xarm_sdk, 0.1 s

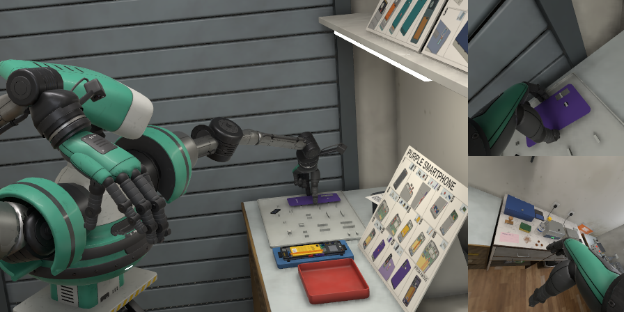R 414 -413 1301, 0 0 -100, 100 0 0, 96, tips 15 -12 123, 21 106 124, 4 106 125, -13 107 122, -28 104 102. L 164 899 873, 1 0 -100, 49 -87 1, 69, tips 15 -4 125, 24 -87 125, 6 -89 125, -10 -40 66, -21 -39 60. Base. Camera 997 -1182 1650, -45 85 -27, 89 44 -9
right.set_servo_cartesian([414.4, -412.7, 1300.9, -179.8, 0.0, 90.0])
right.set_gripper_position(850)
right.move_thumb(14.9, -12.0, 123.1)
right.move_index(21.1, 105.6, 124.2)
right.move_middle(3.9, 106.3, 125.3)
right.move_ring(-12.5, 106.7, 121.6)
right.move_little(-28.1, 104.4, 102.2)
left.set_servo_cartesian([164.3, 898.6, 873.4, 179.7, -0.5, 29.4])
left.set_gripper_position(613)
left.move_thumb(15.3, -3.7, 124.5)
left.move_index(23.7, -87.3, 125.2)
left.move_middle(6.2, -88.7, 125.4)
left.move_ring(-9.6, -40.0, 66.1)
left.move_little(-20.9, -38.7, 59.6)
base.move(0.0, 0.0, 0.0)

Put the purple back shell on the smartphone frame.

right.set_servo_cartesian([414.5, -412.5, 1300.9, -179.8, 0.0, 90.0])
left.set_servo_cartesian([164.4, 898.6, 873.0, 179.7, -0.5, 29.4])
left.set_gripper_position(516)
left.move_thumb(15.3, -10.9, 124.5)
left.move_index(23.7, -84.6, 125.2)
left.move_middle(6.5, -84.6, 124.7)
left.move_ring(-9.6, -40.0, 63.1)
left.move_little(-20.9, -38.7, 57.6)
base.move(0.1, -0.2, 0.0)
